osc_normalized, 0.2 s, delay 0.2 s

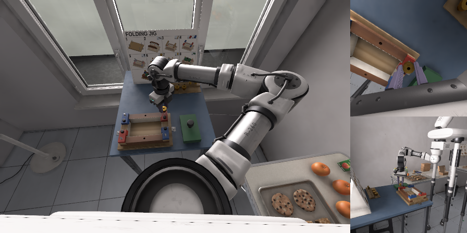R 655 67 103, 0 0 -100, 79 -61 0, 28. Base. Head 1 55. Camera 242 2 620, 58 1 -82, 2 -100 0

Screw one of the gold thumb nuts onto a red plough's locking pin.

[0.002, -0.003, -0.016, 0.000, 0.000, 0.000, 0.74, 0.000, 0.000, 0.000, 0.000, 0.000]
